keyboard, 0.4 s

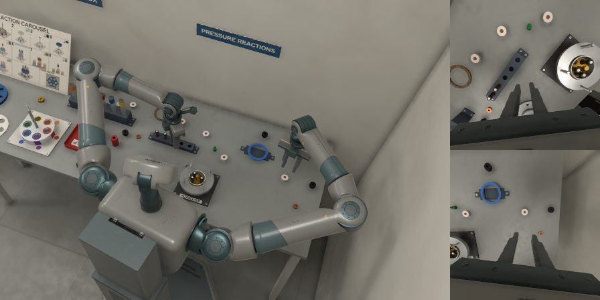R 349 1422 899, -1 100 0, 87 0 -49, 36. L -120 1516 1056, 0 100 -1, 45 -1 -89, 24. Base. Camera 1623, 5 83 56, 100 -6 0

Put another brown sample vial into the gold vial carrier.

L> a31 f13 w63 q4
